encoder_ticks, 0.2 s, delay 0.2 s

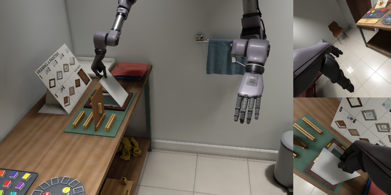R joints -39 36 98 25 -54 85, 175 -470 170, -9 49 -87, 26 -83 -49, 0, tips 15 42 124, 21 53 125, 5 52 125, -12 43 55, -28 40 51. L joints 10 14 97 14 -71 2, 540 353 354, 0 0 -100, -100 0 0, 96, tips 15 12 123, 26 -105 124, 5 -106 125, -16 -106 122, -40 -102 103. Torso joints 781. Base. Camera 1557 470 996, -77 -38 -51, -42 91 -4
1608,2463,3161,2329,1438,3012,0,15,42,124,21,53,125,5,52,125,-12,43,55,-28,40,51,2167,2211,3157,2202,1243,2070,96,15,12,123,26,-105,124,5,-106,125,-16,-106,122,-40,-102,103,781,0,0,2048

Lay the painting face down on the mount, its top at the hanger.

1613,2463,3150,2334,1443,3004,0,15,41,124,21,54,125,5,53,125,-12,43,55,-28,40,50,2167,2211,3157,2202,1243,2070,96,15,12,123,26,-105,124,5,-106,125,-16,-106,122,-40,-102,103,781,0,0,2048
